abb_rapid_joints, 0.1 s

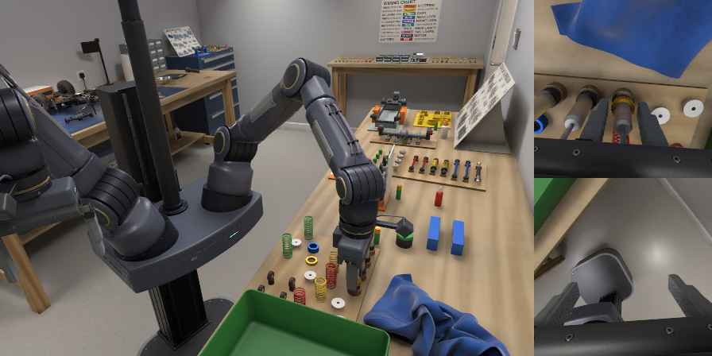R joints -26 -12 -34 100 -26 87 16, 310 -379 254, 0 1 -100, -39 -92 -1, 110. L joints -12 53 9 72 -29 65 49, 566 68 49, 0 0 -100, 29 -96 0, 35. Torso joints 504. Base. Camera 854 -449 589, -64 62 -45, 72 69 -7
T_ROB_R: MoveAbsJ [-26.3,-11.8,-34.4,100.4,-26.1,86.7,16.0], vmax, fine, tool0;
T_ROB_R: g_MoveTo 110.0;
T_ROB_L: MoveAbsJ [-11.6,53.0,8.9,71.9,-29.2,64.8,49.2], vmax, fine, tool0;
T_ROB_L: g_MoveTo 35.0;
Set_torso [504.2];
Set_base [0.0,0.0,0.0];

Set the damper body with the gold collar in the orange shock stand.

T_ROB_L: MoveAbsJ [-11.7,52.8,9.0,71.7,-29.1,65.3,49.1], vmax, fine, tool0;
T_ROB_L: g_MoveTo 43.0;
Set_base [-0.1,0.1,0.0];
